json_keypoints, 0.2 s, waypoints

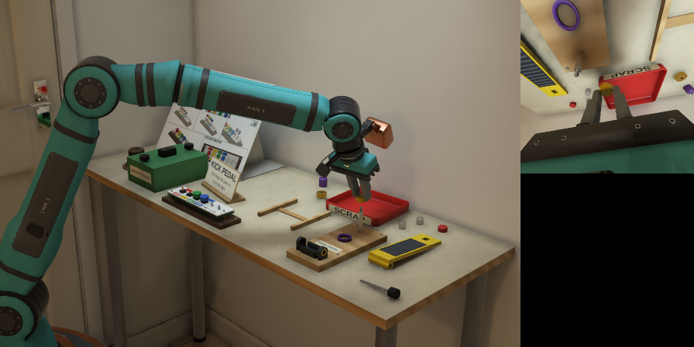R 683 -585 97, 39 -3 -92, 6 100 0, 22. Base. Camera -677 -1452 737, 71 62 -35, 66 -75 -1
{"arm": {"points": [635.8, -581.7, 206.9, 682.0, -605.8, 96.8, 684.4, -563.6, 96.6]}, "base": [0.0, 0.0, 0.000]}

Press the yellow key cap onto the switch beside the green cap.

{"arm": {"points": [611.7, -524.7, 220.5, 659.2, -534.0, 110.3, 658.8, -513.8, 110.2]}, "base": [0.2, 0.0, 0.000]}
